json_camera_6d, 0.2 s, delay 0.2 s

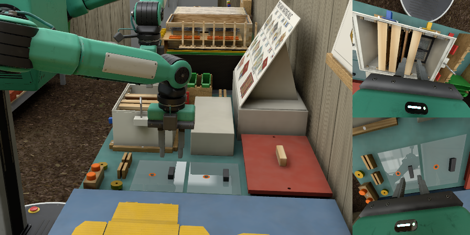R -12 86 1135, -1 93 37, 100 4 -8, 34. L -81 -109 1406, 0 93 37, 3 -37 93, 28. Base. Camera 1344, 0 -93 -36
{"right": {"position": [-0.012, 0.086, 1.135], "rotation": [0.089, -0.368, 0.926, 0.996, 0.042, -0.080], "gripper": 0.034}, "left": {"position": [-0.081, -0.109, 1.406], "rotation": [-0.999, -0.013, 0.030, 0.033, -0.367, 0.930], "gripper": 0.028}, "base": [0.000, 0.000, 0.000]}

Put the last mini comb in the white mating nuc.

{"right": {"position": [-0.012, 0.086, 1.135], "rotation": [0.089, -0.367, 0.926, 0.996, 0.042, -0.080], "gripper": 0.034}, "left": {"position": [-0.096, -0.173, 1.450], "rotation": [-0.932, 0.134, -0.336, -0.362, -0.341, 0.867], "gripper": 0.038}, "base": [0.000, 0.000, 0.000]}
